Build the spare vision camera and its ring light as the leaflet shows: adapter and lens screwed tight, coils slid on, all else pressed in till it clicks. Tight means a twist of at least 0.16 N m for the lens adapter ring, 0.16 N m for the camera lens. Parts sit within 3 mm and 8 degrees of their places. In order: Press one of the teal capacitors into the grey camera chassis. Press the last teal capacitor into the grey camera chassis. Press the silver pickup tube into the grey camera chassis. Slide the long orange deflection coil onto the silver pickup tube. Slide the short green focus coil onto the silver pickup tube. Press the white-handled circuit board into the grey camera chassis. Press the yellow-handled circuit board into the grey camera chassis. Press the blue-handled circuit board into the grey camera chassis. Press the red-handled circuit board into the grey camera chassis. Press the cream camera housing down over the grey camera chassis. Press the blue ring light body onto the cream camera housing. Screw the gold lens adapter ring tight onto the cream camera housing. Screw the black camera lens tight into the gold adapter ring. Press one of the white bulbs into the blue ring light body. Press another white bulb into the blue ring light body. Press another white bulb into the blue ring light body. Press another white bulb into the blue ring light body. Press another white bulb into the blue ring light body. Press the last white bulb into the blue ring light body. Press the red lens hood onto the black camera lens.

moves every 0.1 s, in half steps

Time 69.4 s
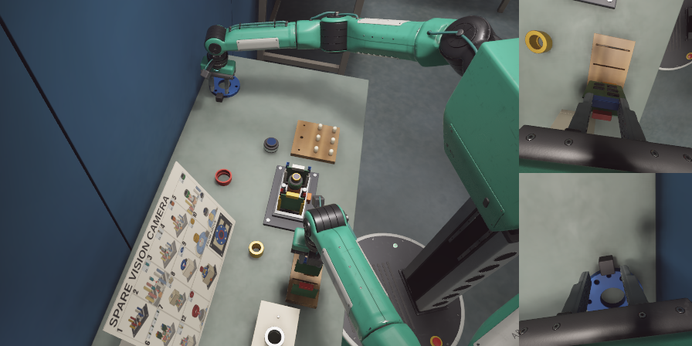C556 R475764514500600500402500520042e567691503 L543741348500600500598500478035e571663261

L500428578e459466562
L501436586502500500500
L499440590
L501446592
L502450594502500500500
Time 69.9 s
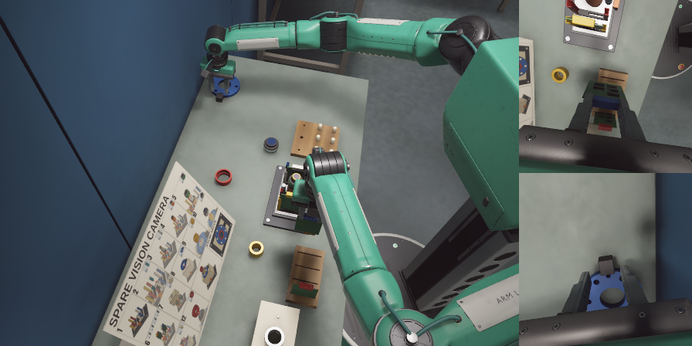C556 R475764514500600500402500520042e567691503 L542724371500600500598500479035e561656280

L502456596
L500460598
L500466602
L500472602502502500500
L500480604
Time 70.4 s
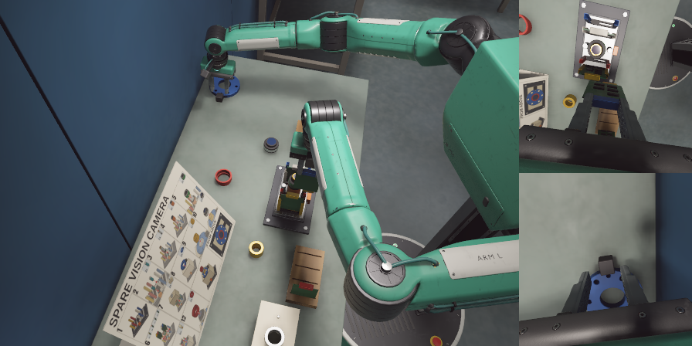C556 R475764515500600500402500520042e567691503 L542715397501600501598499478035e555652304

L500490604504500502500
L500510602
L499530592
L499552566
L501564540
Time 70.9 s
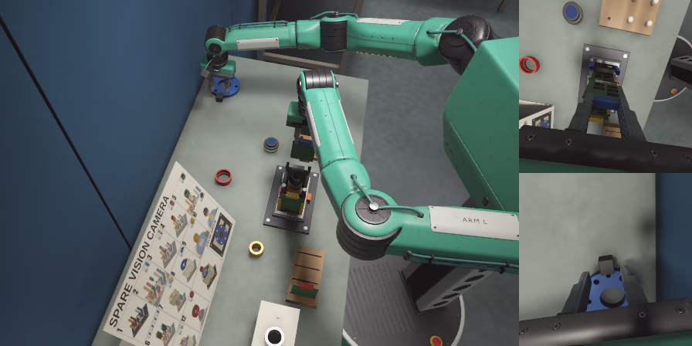C556 R475764515500600500402500520042e567691504 L541720423501600502598500478035e555656329

L501558516
L502538502
L502518498
L502504498
hold
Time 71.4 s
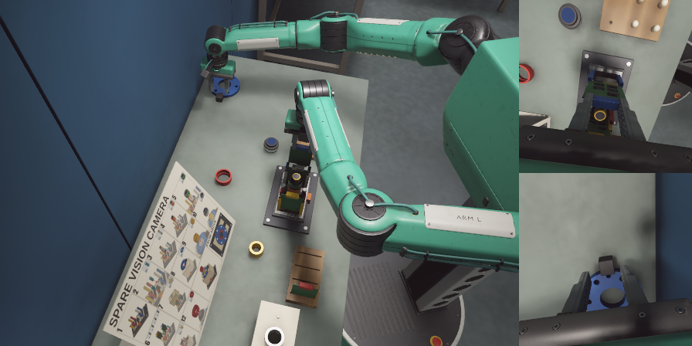C556 R475764514500600500402500520042e567691504 L541729425500600503598500478035e556661332

hold
L502502498
L504506498
L504510498
L504514498
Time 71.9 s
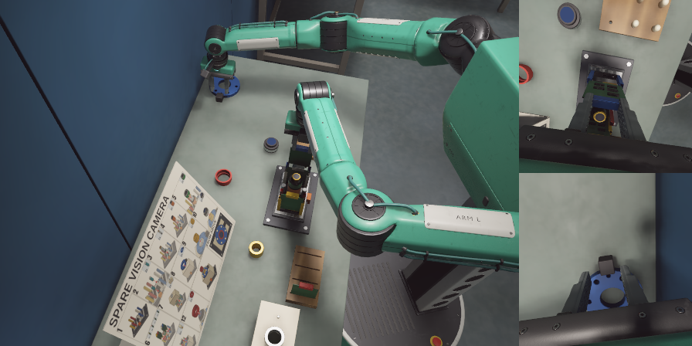C556 R475764514500600500402500520042e567691504 L541731425500600503598500478035e557662332

L502532498
L502550498
L502554498
L504548498
L504538498
